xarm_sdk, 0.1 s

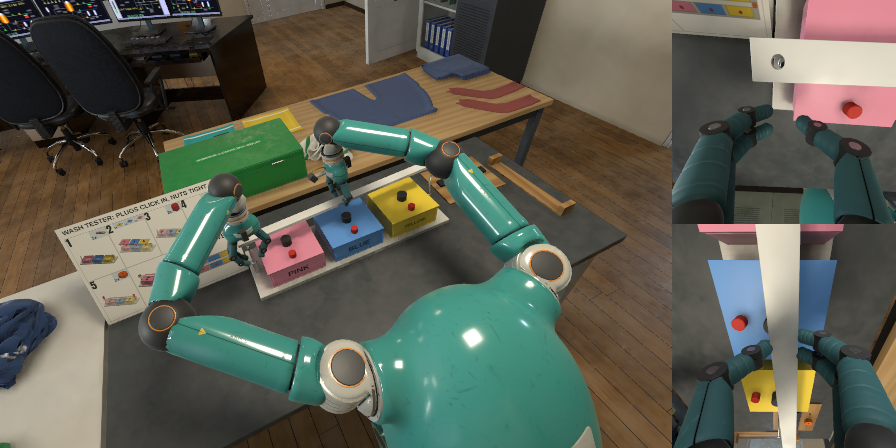R 581 -9 173, -1 -9 -100, 100 2 -1, 24, tips 0 -20 144, 12 20 146, -12 20 146. L 517 296 155, 0 0 -100, 0 -100 0, 25, tips 0 22 146, 12 -20 147, -12 -20 146. Base. Camera -132 296 850, 66 -25 -71, -44 -89 -9
right.set_servo_cartesian([581.3, -9.3, 172.8, -179.4, 5.2, 91.2])
right.set_gripper_position(159)
right.move_thumb(0.0, -20.4, 144.4)
right.move_index(11.5, 20.3, 146.0)
right.move_middle(-11.5, 20.1, 146.3)
left.set_servo_cartesian([516.8, 296.3, 154.7, 179.9, 0.2, -0.2])
left.set_gripper_position(166)
left.move_thumb(0.0, 21.8, 145.5)
left.move_index(11.5, -20.0, 147.1)
left.move_middle(-11.5, -19.8, 146.3)
base.move(0.0, 0.0, 0.0)

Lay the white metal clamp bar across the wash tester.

right.set_servo_cartesian([579.9, -11.6, 172.7, -179.5, 5.6, 91.2])
right.set_gripper_position(58)
right.move_thumb(0.0, 7.7, 130.2)
right.move_index(11.5, -3.5, 136.1)
right.move_middle(-11.5, -4.7, 136.2)
left.set_servo_cartesian([516.5, 296.3, 154.9, 179.9, 0.2, -0.2])
left.move_thumb(0.0, 22.7, 145.3)
left.move_index(11.5, -20.3, 147.4)
left.move_middle(-11.5, -19.6, 146.3)
base.move(0.0, -0.2, 0.0)
